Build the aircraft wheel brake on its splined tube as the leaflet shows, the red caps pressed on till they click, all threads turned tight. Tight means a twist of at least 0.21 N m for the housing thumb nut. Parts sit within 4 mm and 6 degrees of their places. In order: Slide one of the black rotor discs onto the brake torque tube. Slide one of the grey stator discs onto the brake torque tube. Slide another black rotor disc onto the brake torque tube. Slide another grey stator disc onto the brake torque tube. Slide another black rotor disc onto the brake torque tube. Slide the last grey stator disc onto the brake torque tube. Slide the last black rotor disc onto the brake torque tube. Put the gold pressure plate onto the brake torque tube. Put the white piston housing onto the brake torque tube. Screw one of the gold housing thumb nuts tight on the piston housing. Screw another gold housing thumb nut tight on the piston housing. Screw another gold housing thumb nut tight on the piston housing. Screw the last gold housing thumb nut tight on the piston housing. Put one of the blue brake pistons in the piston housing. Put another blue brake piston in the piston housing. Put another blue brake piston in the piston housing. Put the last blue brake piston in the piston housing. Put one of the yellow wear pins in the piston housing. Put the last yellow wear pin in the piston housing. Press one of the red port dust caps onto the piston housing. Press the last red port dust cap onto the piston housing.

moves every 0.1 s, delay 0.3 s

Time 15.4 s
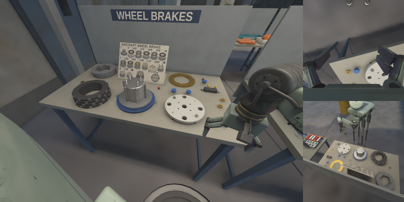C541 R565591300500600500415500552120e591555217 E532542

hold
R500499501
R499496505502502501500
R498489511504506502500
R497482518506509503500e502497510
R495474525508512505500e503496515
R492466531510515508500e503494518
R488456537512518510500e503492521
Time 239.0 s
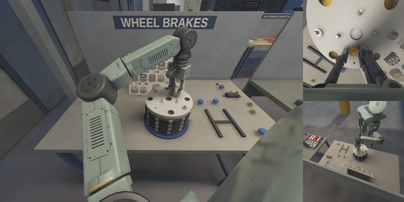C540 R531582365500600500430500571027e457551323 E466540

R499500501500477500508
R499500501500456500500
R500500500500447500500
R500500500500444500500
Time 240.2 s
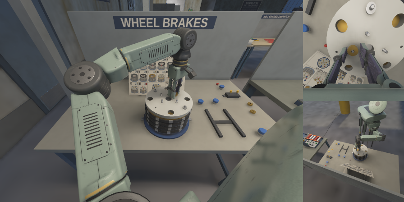C540 R530582366500600500429500429035e456540317 E466540

R500500499500444500500e500501500
R500500499500444500500e500501500
R500500500500445500500e500504502
R501499499500445500500
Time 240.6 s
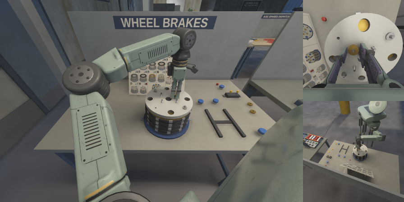C540 R530582365500600500504500400035e456540317 E466540

R501500499500446500500e500499500
R500500500500444500500e500501501
R501501500500445500500e500503501
R501500500500444500500e500501500
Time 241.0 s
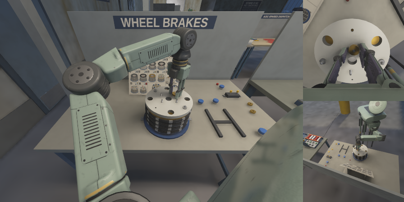C540 R530582365500600500577500436035e456540317 E466540

R501500500500444500500e500502501
R501500500500445500500e500501501
R501500500500445500500e501498499
R500500500500452500487e500502501
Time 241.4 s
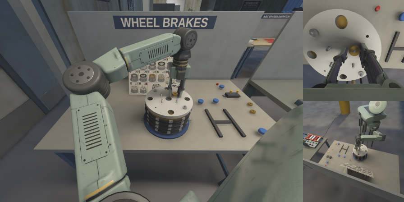C540 R530582365500600500599500515035e456540317 E466540

R500500500500491500500
R500500500500532500500
R499500499500553500500e499517508
R499500497500557500500
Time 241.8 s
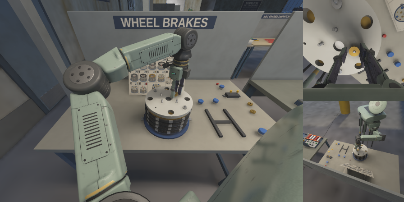C540 R530582365500600500559500580034e456541318 E466540

R499500497499557501500
R498500497499558501493
R498500497499557501500e500503501
R497500497499557501500
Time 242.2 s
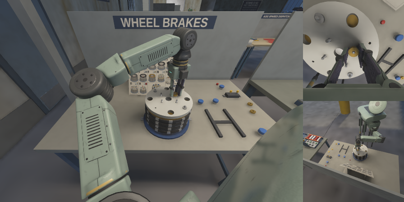C540 R530582366500600501595499532027e456547320 E466540

R497500498499558501504e499502500
R496500498499557501500e499496498
R496500498499557501500e500499500
R496500499500558501500e500499500
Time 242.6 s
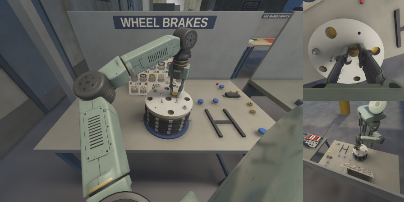C540 R530582366501600501587500451027e456550322 E466540

R496500499500557502500e500497499
R496500500500557502500e501502501
R496500500500556502500e500497499
R496500501500556501500e500497499
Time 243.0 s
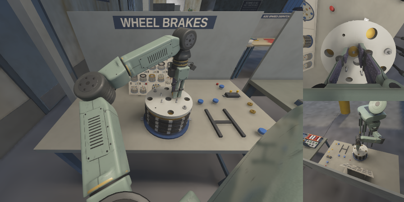C540 R531582366501600500522500402027e456550322 E466540

R496500501500557501500e500501500
R497500501501556501500e500497499
R497500501501557501500
R497500502501557501500e501502501
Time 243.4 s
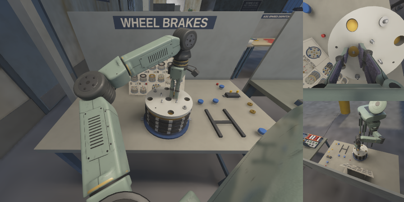C540 R531582366501600500442500419027e456549322 E466540

R498499502501556501500e500497498
R498499502501557501500
R499499502501558501500
R499499501500552500500
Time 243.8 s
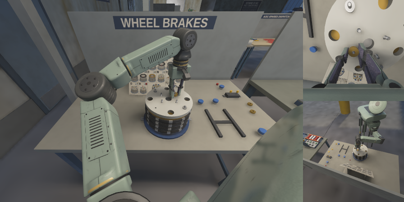C540 R531582365500600500401500488027e456550322 E466540

R499499501500534500500
hold
R500499501501503500500
hold
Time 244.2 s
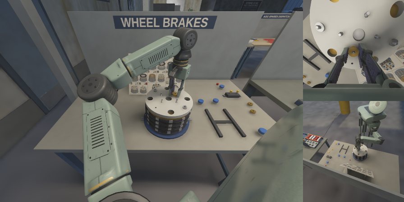C540 R530582365500600500423500564027e457552323 E466540

R500499501501497500510
R500499501501478500508
R499500501500457500500
R499500501500446500500
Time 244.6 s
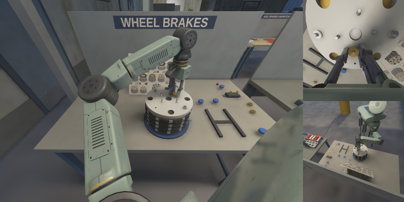C540 R530582365500600500431500572027e457553323 E466540

R499500501500444500500
R499500500500445500500
R499499500500445500500e498483492
R500500500500443500500
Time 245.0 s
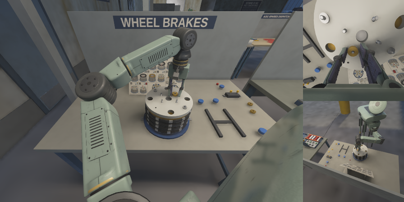C540 R530582366500600500403500526035e457550322 E466540

R500500499500444500500
R499500499500445500500
R499500500500444499500e498497497
R499500500500445499500
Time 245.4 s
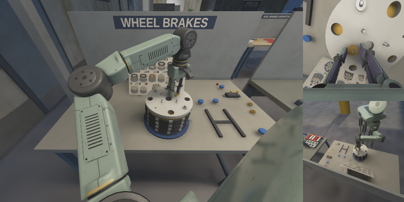C540 R530582366500600500416500445035e456543319 E466540

R500500499500444500500e499502501
R500499499500444500500e500500500
R501500499500444500500e500504502
R500500499500444500500
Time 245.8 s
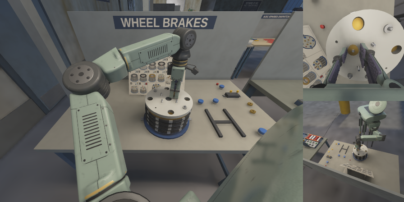C540 R530582366500600500483500401035e456540317 E466540

R501500499500443500500e500499500
R500500499500444500500e500501501
R501500500500444500500e500503502
R500500500500444500500e501501501
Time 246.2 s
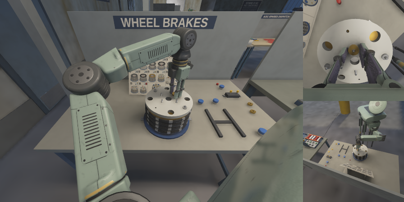C540 R530582365500600500562500422035e456540317 E466540

R501500500500444500500e501497499
R501500500500444500500e501500500
R501500500500444500500e501500500
R500501500500444500500e500502501
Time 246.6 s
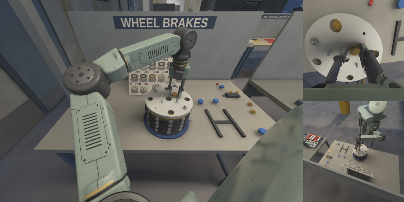C540 R530582365500600500600500493035e456541317 E466540

R500500500500452500485
R500500500500491500500
R500499500500532500500e499512506
R500499498499552500500
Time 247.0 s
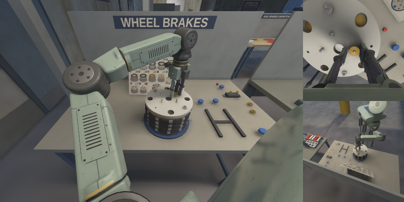C540 R530582365500600500572500570035e456540317 E466540

R499499498499556500500
R499500496500558501500
R500499499500498500500
R500499501499474500490
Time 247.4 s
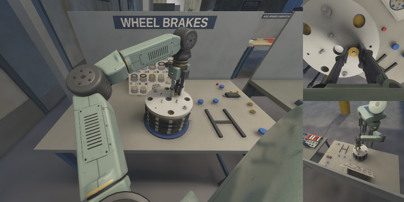C540 R530582366500600501586499552028e456544319 E466540

R500499501500487500500
hold
hold
R499500501500503500500
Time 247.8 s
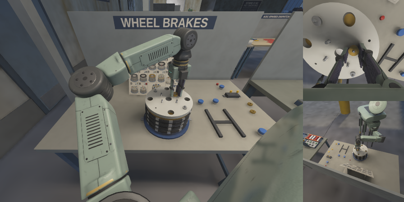C540 R531582365500600500594500534027e456545320 E466540

R499499501500506500500
R499499501501506500500
hold
hold
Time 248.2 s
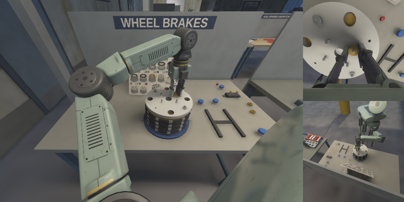C540 R531582365500600500594500534027e456545320 E466540

R499499501500502500512
hold
hold
hold
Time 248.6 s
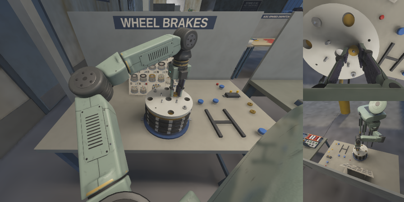C540 R530582365500600500595500530027e456545320 E466540

hold
hold
R500496500
R501488500
R508481501500496500500
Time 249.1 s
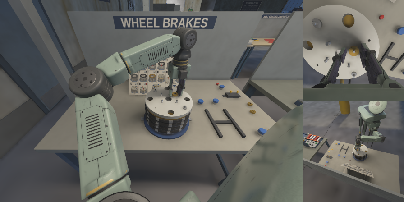C540 R530582365500600500596500529039e456545320 E466540

R519479504500489500500
R529485506500483500511
R534498507500480500500
R532506507500481500500
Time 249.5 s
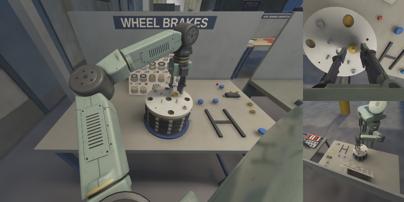C540 R532577366500600500595500531039e458543320 E466540

R524507505501486500500
R514504503501491500500
hold
hold
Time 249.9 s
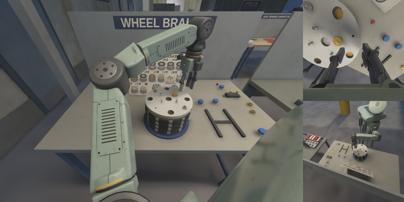C540 R545575369500600500583500556050e472539322 E466540

hold
B499499500
B497496500
B494491500
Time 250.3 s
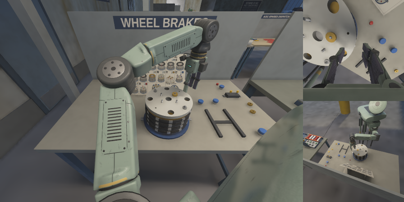C540 R549576369500600501578500562050e475539323 E466540

B491485500
B487481500
B484477499
B481473499
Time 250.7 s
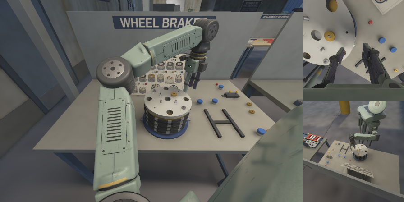C540 R549576369500600501578499562050e475539323 E466540

B479469500
B477466500
B475463500
B474461500
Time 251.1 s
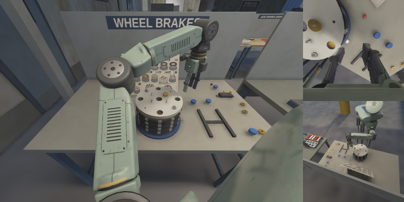C540 R549576369500600501578499562050e475539323 E466540

B472459500
B471458499
B471457499
B471457499
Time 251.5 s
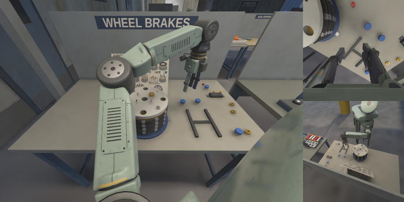C540 R549576369500600501578500562050e475539323 E466540

B471457500
B471459500
B473461500
B474462499
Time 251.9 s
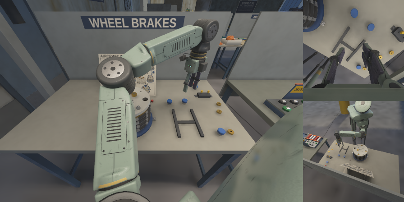C540 R548576369500600501578500562050e475539323 E466540

B477465499
B478468500
B480471500
B483475500
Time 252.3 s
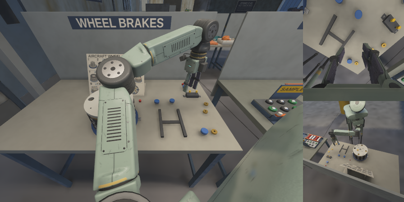C540 R548576369500600501578500562050e475539323 E466540

B486479500
B489483500
B492488500
B495493500
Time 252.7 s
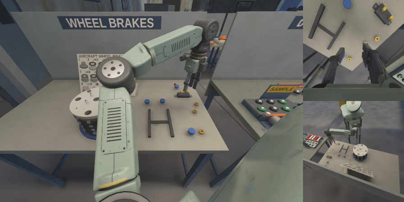C540 R549576369500600501578500562050e475539323 E466540

hold
hold
R502508501500499500500
R506518502500497500500
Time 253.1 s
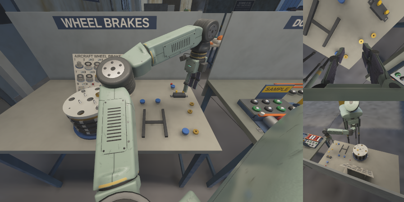C540 R548576369500600501578500562050e475539323 E466540

R510531502500495500500
R512541503500494500500
R515549504500493500500
R516551505500492500500
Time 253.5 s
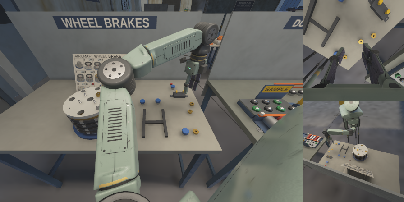C540 R550580370500600501577500564050e475541324 E466540

R515548504500492499500
R513544503500493499500
R510533502500495500500
R507522502501497500500
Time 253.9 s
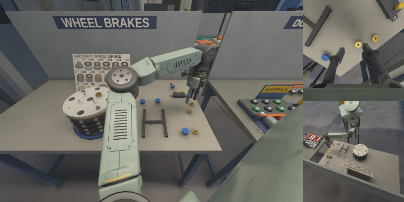C540 R556599371499600500570500571050e478549327 E466540

R504510501
R501502500
hold
hold
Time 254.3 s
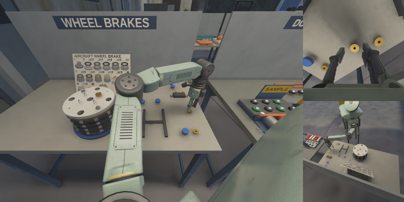C540 R560614373500600500564500577050e481555330 E466540

R500500500
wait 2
R501507501500500500490
R501513501
R501515501
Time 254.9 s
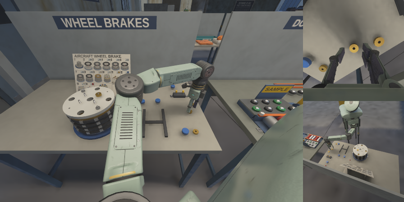C540 R561615373500600501564499577050e481555330 E466540

R501513500
R501508500
hold
R500500500
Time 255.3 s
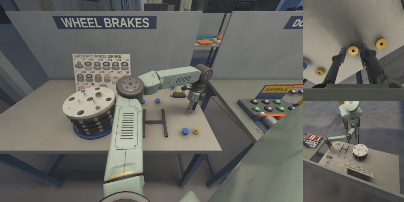C540 R561620373500600501564499577040e481558331 E466540

hold
R500500500500500500485
hold
hold
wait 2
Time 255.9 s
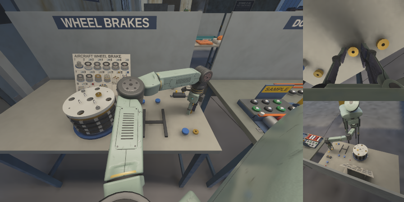C540 R561622373500600501564499577039e481558331 E466540

hold
R500497500
R499489500
R497480499500499500500
R485473498500495500500
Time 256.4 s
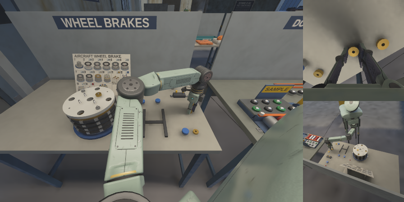C540 R561622373500600501564499577027e481558331 E466540

R471469497500491500500
R457469496499489500500
R449472494499487500500e456485484
R445478493500483500500e454487481
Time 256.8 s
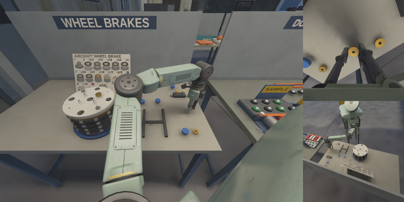C540 R559614372500600501561499579027e479554330 E466540

R442481493500480500500e453495480
R443483493499480500500e455502480
R442483494499481500500e458499477
R442483493499481500500e461493473
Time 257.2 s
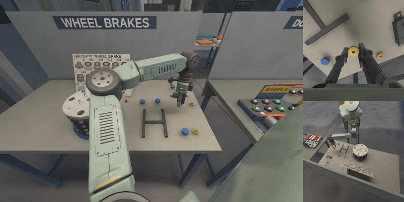C540 R538602370500600501544499590027e461547323 E466540

R441483493499481501500e464491470
R442483493499482501500e467492469
R444484494499482500500
R442483493500482500500
